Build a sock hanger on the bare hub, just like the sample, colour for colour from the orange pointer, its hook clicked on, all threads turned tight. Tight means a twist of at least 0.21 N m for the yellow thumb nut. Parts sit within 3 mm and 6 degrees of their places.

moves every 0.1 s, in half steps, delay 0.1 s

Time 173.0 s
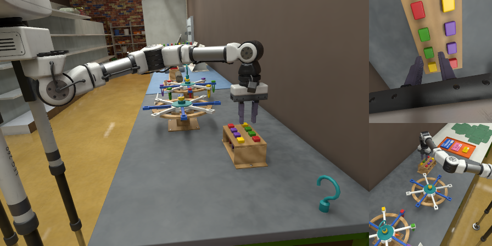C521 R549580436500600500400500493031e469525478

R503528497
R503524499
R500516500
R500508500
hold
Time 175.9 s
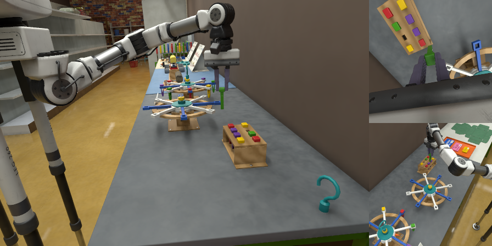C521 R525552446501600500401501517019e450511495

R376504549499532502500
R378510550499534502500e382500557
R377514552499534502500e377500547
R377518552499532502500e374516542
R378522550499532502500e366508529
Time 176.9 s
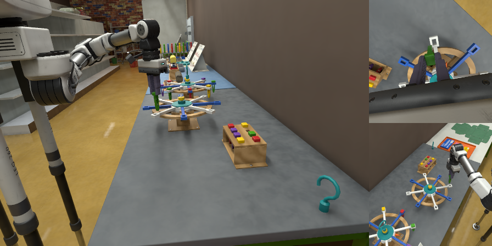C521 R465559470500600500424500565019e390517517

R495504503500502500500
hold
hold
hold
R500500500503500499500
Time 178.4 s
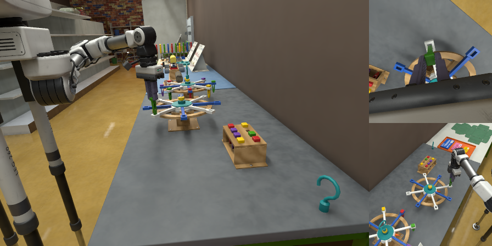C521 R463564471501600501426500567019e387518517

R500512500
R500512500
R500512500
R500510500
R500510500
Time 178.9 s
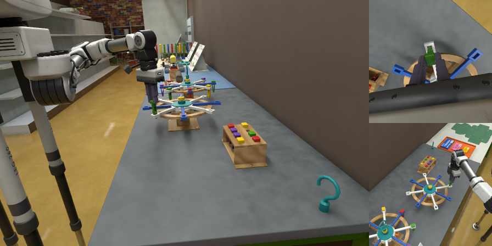C521 R463568471501600501426500567019e387519517

R500512500
R500512500502500501500
R500510500
R500510500
R500512500
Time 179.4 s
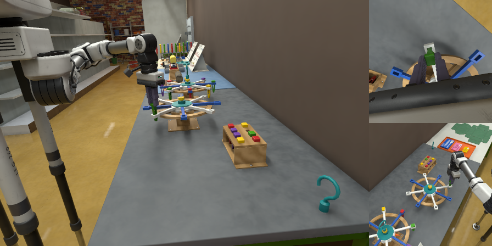C521 R463571471501600502426500567019e387520518

R500512500
R500512500
R500510500
R500510500
R500512500
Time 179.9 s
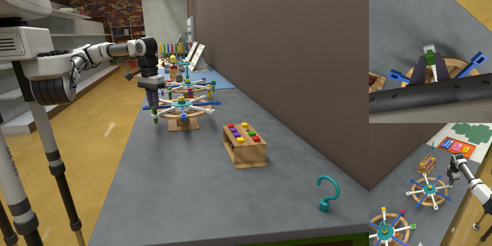C521 R463573471501600502426500567019e387522518

R500512500
R500512500
R500510500
R500512500
R500512500
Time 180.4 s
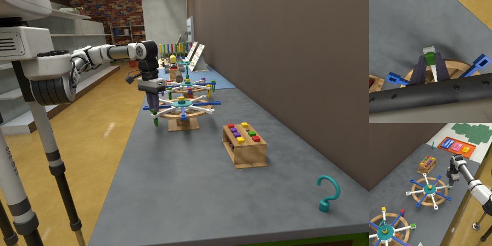C521 R463577471501600502426500567019e387523518

R500512500
R500510500
R500508500
hold
hold
R500500500
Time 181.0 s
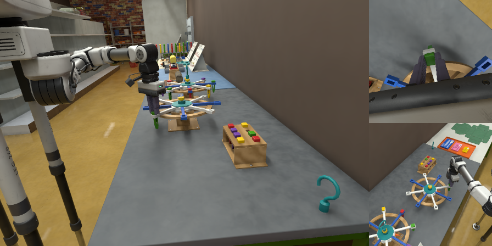C521 R463579471501600502426500567019e387524518

hold
hold
hold
R500500500500500500512
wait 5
R500496500
R501488498
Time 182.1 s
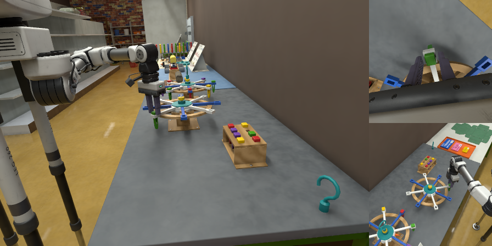C521 R463579471501600502426500567031e387524518

R509476497500496500500
R529464489500490500500
R555462480498482499500
R589476469498474499500
R610490461500466500500
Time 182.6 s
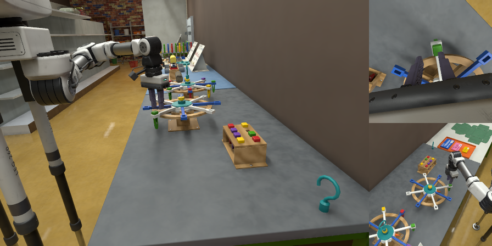C521 R469572468501600501421500561031e394520518

R622498457500462500500
R624502457498460499500
R624508457498460499500
R624514457501462498500
R625520455501462498500
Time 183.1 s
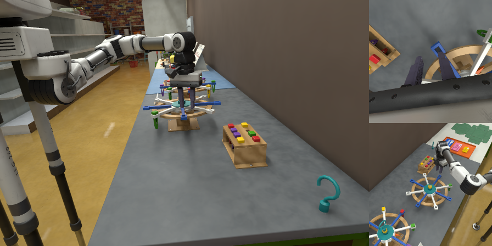C521 R500571458499600501405499531031e427514510

R620524458499462497500
R615530460499464497500
R600532466501468498500
R572526475500476500500
R542518487501486498500
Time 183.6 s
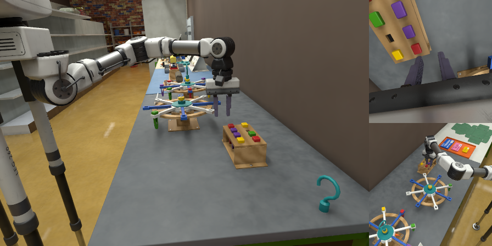C521 R530577447500600500400500499031e454517494

R518508496501494498500
hold
hold
R500508500
R500516500498502499500
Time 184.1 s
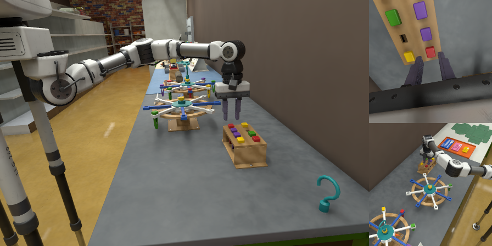C521 R536579445500600501400500492031e458519490

R501526498498504499500
R501530498
R499526497
R498518499
R499510502
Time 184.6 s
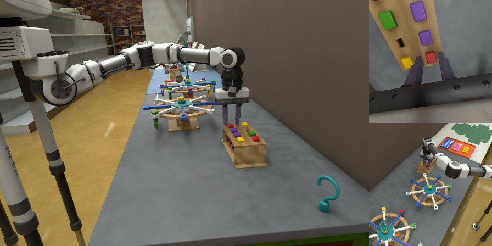C521 R536585444500600500400500494031e459522491

hold
hold
R500498500500500500469
hold
R500500500
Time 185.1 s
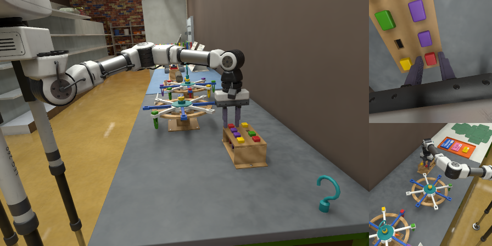C521 R536586445500600500400500494031e459523491

hold
hold
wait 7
R498492499
R498478499
R500456500
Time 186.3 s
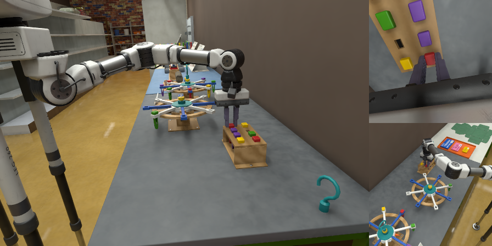C521 R536585445500600500400500494019e459522491

R500440500
R500428500
R499424502
R497424501
R493426502
